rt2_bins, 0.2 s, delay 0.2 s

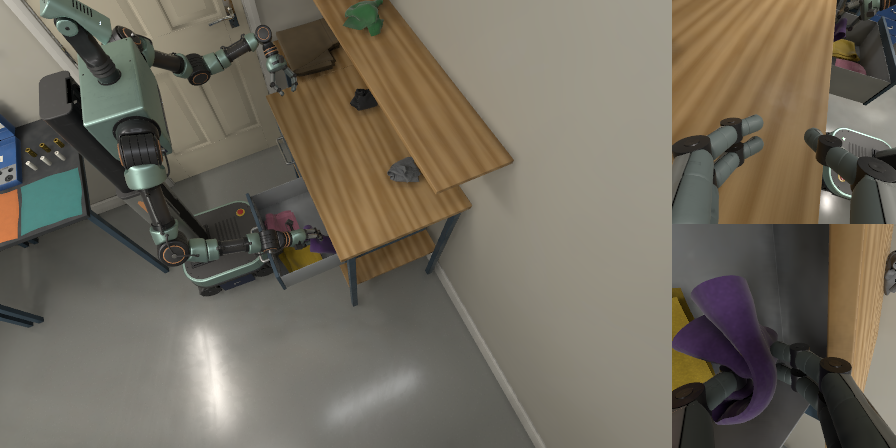R 488 -421 749, 79 5 -61, 61 -1 79, 12, tips 0 -33 145, 12 -4 144, -12 -4 145. L 579 219 910, 9 -72 -68, -96 -24 12, 39, tips 0 28 145, 12 -28 146, -12 -27 147. Base. Camera 413 -1068 2148, 10 43 -90, 94 -35 -6

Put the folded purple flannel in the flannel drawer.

0 120 127 126 128 136 128 255 128 128 128 128 128 128 128 128 128 128 128 128 128 128 128 177 128 128 128 128 128 128 128 128 128 128 128 128
